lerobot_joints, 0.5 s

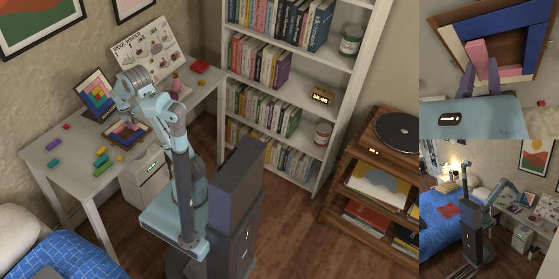R joints 13 37 -6 104 -10 51 -30, 526 -149 53, -10 1 -100, 7 100 0, 24. Torso joints 513. Base. Camera -537 758 1393, 37 -57 -73, -84 -54 -1
{"j1.pos": 13.2, "j2.pos": 37.4, "j3.pos": -5.8, "j4.pos": 104.4, "j5.pos": -10.1, "j6.pos": 51.1, "j7.pos": -29.6, "grip.pos": 33, "t1.pos": 513.4, "forward.pos": 0.0, "left.pos": 0.0, "turn_left.pos": 0.0}

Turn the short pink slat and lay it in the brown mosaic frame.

{"j1.pos": 13.3, "j2.pos": 39.1, "j3.pos": -5.5, "j4.pos": 103.8, "j5.pos": -9.9, "j6.pos": 49.9, "j7.pos": -29.6, "grip.pos": 0, "t1.pos": 513.4, "forward.pos": 0.0, "left.pos": 0.0, "turn_left.pos": 0.0}
